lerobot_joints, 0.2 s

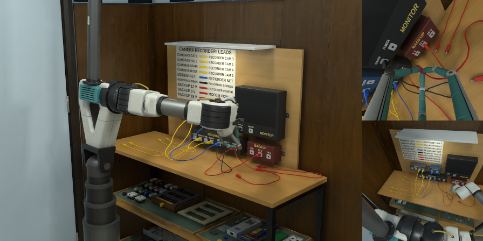R joints 82 83 -85 122 -121 47 38, 577 -305 108, 69 14 -71, -69 -14 -71, 7, tips 0 -14 200, 8 3 198, -7 3 198. Torso joints 304. Base. Camera -1025 -1635 717, 66 71 -23, 73 -68 -1
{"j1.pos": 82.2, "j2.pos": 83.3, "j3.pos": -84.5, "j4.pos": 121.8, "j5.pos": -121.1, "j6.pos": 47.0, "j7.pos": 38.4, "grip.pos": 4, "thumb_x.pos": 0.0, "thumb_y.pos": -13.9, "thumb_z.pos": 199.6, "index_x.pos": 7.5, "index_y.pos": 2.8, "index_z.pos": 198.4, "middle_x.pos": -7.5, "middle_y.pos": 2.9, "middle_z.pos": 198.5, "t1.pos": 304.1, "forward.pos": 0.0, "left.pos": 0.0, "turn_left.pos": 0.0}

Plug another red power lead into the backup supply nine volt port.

{"j1.pos": 82.6, "j2.pos": 76.1, "j3.pos": -88.1, "j4.pos": 120.0, "j5.pos": -133.6, "j6.pos": 52.6, "j7.pos": 56.2, "grip.pos": 0, "thumb_x.pos": 0.0, "thumb_y.pos": -13.8, "thumb_z.pos": 199.0, "index_x.pos": -1.3, "index_y.pos": 1.5, "index_z.pos": 195.5, "middle_x.pos": 1.2, "middle_y.pos": 1.4, "middle_z.pos": 195.6, "t1.pos": 303.3, "forward.pos": 0.0, "left.pos": 0.1, "turn_left.pos": 0.0}
